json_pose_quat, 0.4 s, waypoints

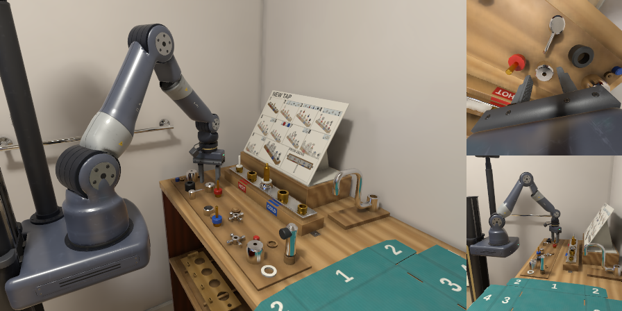R 461 194 52, 0 0 -100, -72 70 0, 52. Base. Camera 51 -730 510, 46 82 -34, 87 -49 -1
{"arm": {"position": [0.461, 0.194, 0.052], "rotation": [0.001, 0.390, -0.921, 0.002], "gripper": 0.052}, "base": [0.000, 0.000, 0.000]}

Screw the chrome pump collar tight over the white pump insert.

{"arm": {"position": [0.461, 0.193, 0.030], "rotation": [0.001, 0.385, -0.923, -0.001]}, "base": [0.000, 0.000, -0.001]}
